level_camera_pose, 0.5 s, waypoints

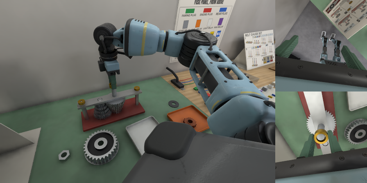R -112 310 489, -1 100 1, 40 2 -92, 33. L -414 92 -107, 0 100 0, 59 0 81, 110. Base. Head -54 36. Camera 491, 0 58 81, 100 0 0
R472577372499600501540502408033 L397523223500600500559500581110 B500500500 E500500

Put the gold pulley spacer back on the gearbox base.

R472581372499600501540502408000
